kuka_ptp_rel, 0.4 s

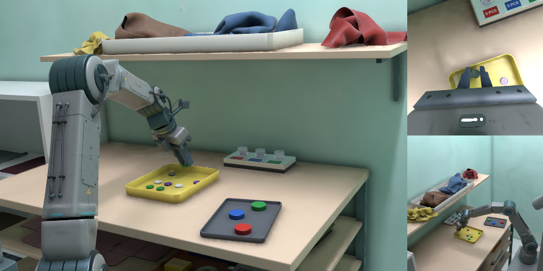R joints -30 23 -15 91 -15 43 42, 654 138 49, 48 -13 -87, -27 -96 0, 21. Torso joints 279. Base. Camera -459 -610 451, 83 51 -24, 51 -86 -6

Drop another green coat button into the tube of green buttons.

PTP_REL {A1 11.79, A2 3.77, A3 3.45, A4 -10.75, A5 7.02, A6 3.69, A7 -15.93}
GRIP(19.5)
